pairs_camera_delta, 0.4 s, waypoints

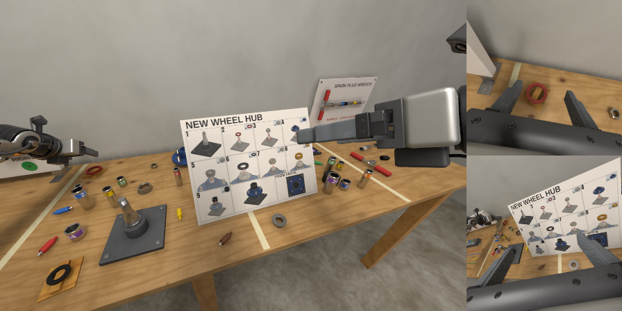R 153 -30 251, -54 3 84, 84 -5 54, 110. L -559 -1 574, -18 18 97, 97 -13 20, 74. Base. Camera 1273, 0 -84 -54

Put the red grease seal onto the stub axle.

R: position x=+0 y=+0 z=+0 | L: position x=-10 y=+5 z=+9 rotation rx=-0.5 ry=-2.1 rz=-1.3 | base forward=+0 left=+0 turn_left=+0.0
